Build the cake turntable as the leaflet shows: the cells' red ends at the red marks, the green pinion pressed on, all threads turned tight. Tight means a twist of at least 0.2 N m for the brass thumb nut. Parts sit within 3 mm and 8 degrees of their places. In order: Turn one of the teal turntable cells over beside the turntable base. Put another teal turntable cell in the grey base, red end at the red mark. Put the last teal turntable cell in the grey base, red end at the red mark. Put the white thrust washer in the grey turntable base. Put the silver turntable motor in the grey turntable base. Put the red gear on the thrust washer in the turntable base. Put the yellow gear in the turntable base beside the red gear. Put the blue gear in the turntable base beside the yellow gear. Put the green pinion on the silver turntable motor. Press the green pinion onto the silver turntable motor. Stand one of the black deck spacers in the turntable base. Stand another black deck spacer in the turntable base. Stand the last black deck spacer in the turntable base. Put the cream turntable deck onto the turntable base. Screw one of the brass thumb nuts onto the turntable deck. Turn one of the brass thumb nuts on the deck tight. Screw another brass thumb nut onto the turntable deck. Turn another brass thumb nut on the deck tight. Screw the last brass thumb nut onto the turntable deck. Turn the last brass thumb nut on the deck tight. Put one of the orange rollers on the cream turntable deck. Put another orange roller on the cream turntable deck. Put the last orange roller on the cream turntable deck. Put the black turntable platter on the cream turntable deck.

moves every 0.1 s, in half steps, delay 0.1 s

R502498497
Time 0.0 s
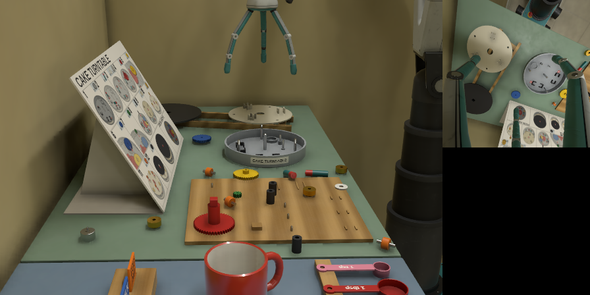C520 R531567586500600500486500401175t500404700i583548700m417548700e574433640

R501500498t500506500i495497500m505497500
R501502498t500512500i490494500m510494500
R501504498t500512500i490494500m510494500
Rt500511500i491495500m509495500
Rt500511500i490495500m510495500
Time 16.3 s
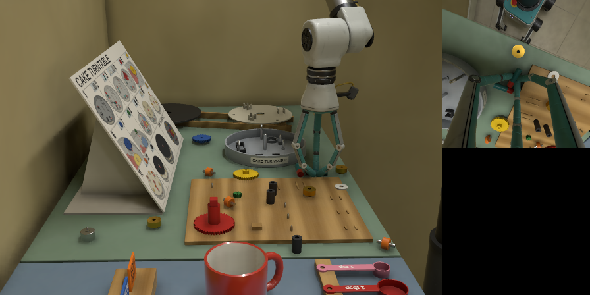C520 R557611513500600500485500401008t500484699i505506697m495506697e564476580

R503498499
hold
R501496498
R501484498
R500468500
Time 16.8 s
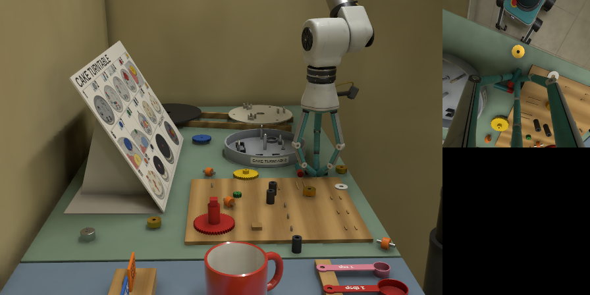C520 R557611513500600500485500401008t500484699i505506697m495506697e564476580

R488444512e510462525
R472428527500504500500e515452540
R448432546503520499500
R433450562504540500500
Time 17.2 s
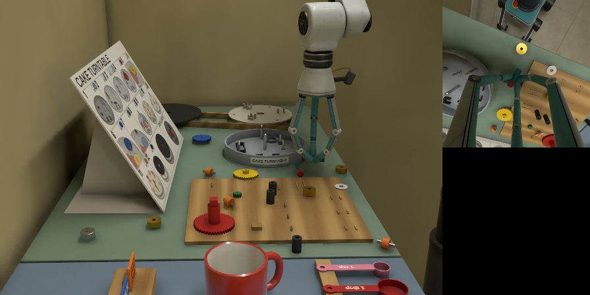C520 R555604514500600500485500401008t500484699i505506697m495506697e565470583

R426472567506564501500
R427486565508580502500e505492526
R432494561510592504500e504492512
R433498560510596504500e502498508
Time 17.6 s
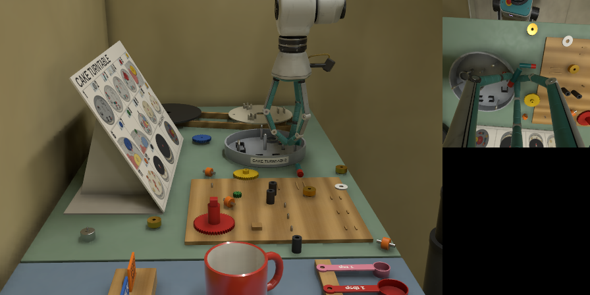C520 R542597527500600503449502414008t500484699i505506697m495506697e567466591

R433498560510596506500e498516527
R432498561509596508500e494534541
R432498564510596511500e493540545
R432502564510592511500e494544541
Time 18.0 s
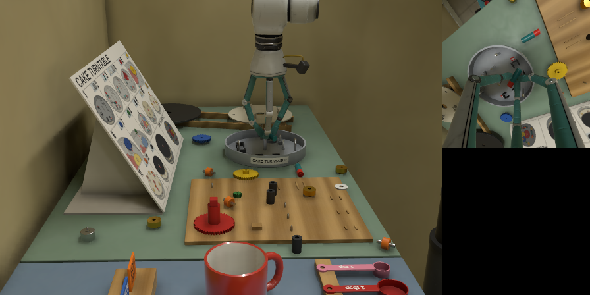C520 R530597538500600508411504455008t500484699i505506697m495506697e567468595

R430512565506572509500e492552540
R432526561505548508500e490558531
R450540547502524504500e491564530
R473544525e493564524
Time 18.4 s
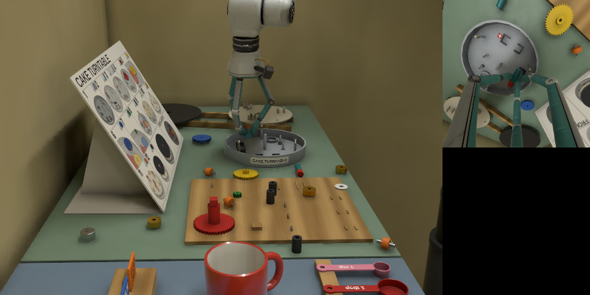C520 R518600549500599511400501494008t500484699i505506697m495506697e566476601

R493530507e495546516
R500514500
hold
hold
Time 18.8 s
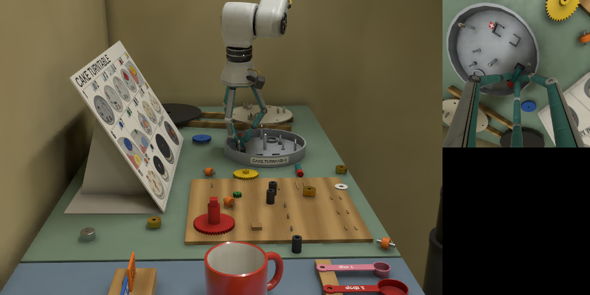C520 R515605552500599512400500496008t500484699i505506697m495506697e565484604

R502508497500498500500
R500516496500496500500
R500518493
R501510491
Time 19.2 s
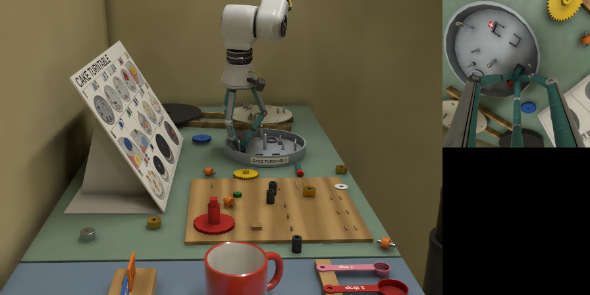C520 R515607552500599512400500495008t500484699i505506697m495506697e564485604

R501504494
R502502497
hold
R501502498
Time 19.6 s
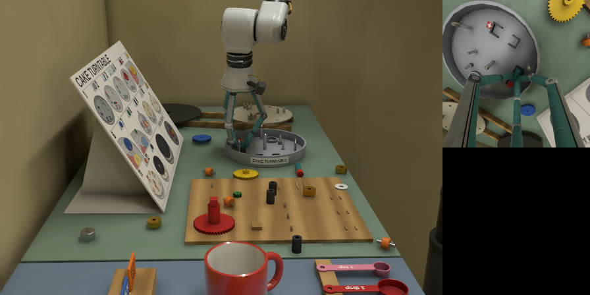C520 R515608551499599512400500495008t500484699i504506697m495506697e564486603

hold
hold
R502502497t500506498i496496498m505496498
R502504497t500501500i500500501m501500500
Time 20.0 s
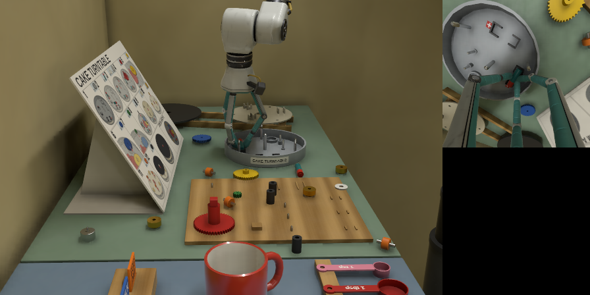C520 R515608551499599512400500495007t500484699i504505697m495506697e564487603

Rt500499500i501501500m499501500
R501502498t500499500i502501501m499501500
R502490497t500498500i503500500m499501500
R504476498t500498500i504501501m498501500
